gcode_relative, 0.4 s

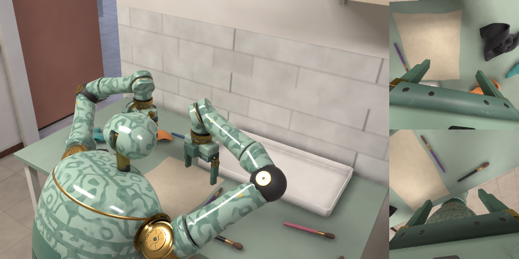R 400 -95 226, 0 0 -100, 0 -100 0, 110. L 408 228 208, 0 0 -100, 0 100 0, 110. Base. Camera -291 -849 972, 57 65 -50, 76 -65 2

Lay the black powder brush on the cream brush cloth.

T1 G91 G1 X-0.1 Y-0.4 Z0.0
T2 G91 G1 X-0.1 Y-0.3 Z0.1
M100 (base) 3.2 11.6 -0.3
